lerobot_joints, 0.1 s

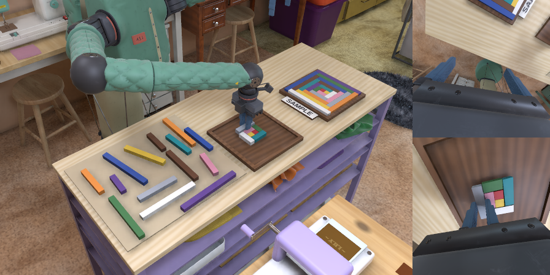R joints 112 36 -113 101 105 -77 -19, 784 -120 41, 0 0 -100, 98 -19 0, 19. L joints 116 59 -86 114 113 -108 59, 629 303 291, 0 0 -100, 0 -100 0, 110. Torso joints 468. Camera 1384 -1063 983, -47 57 -67, 77 64 0
{"right_j1.pos": 111.6, "right_j2.pos": 35.7, "right_j3.pos": -112.6, "right_j4.pos": 101.3, "right_j5.pos": 105.3, "right_j6.pos": -77.4, "right_j7.pos": -18.7, "right_grip.pos": 17, "left_j1.pos": 115.8, "left_j2.pos": 59.1, "left_j3.pos": -85.5, "left_j4.pos": 113.9, "left_j5.pos": 113.3, "left_j6.pos": -108.0, "left_j7.pos": 59.1, "left_grip.pos": 100, "t1.pos": 467.5}

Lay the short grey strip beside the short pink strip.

{"right_j1.pos": 111.4, "right_j2.pos": 35.7, "right_j3.pos": -112.6, "right_j4.pos": 101.3, "right_j5.pos": 105.1, "right_j6.pos": -77.4, "right_j7.pos": -18.7, "right_grip.pos": 14, "left_j1.pos": 115.8, "left_j2.pos": 59.1, "left_j3.pos": -85.5, "left_j4.pos": 113.9, "left_j5.pos": 113.3, "left_j6.pos": -108.0, "left_j7.pos": 59.1, "left_grip.pos": 100, "t1.pos": 467.5}
